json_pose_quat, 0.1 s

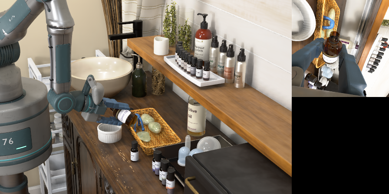R 272 392 136, -13 93 -35, 8 36 93, 44. Camera 1745 -136 860, -85 35 -40, 38 92 0
{"arm": {"position": [0.272, 0.392, 0.136], "rotation": [0.079, 0.003, -0.820, -0.566], "gripper": 0.044}}

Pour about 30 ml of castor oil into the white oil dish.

{"arm": {"position": [0.271, 0.391, 0.135], "rotation": [0.053, 0.022, -0.808, -0.586], "gripper": 0.035}}
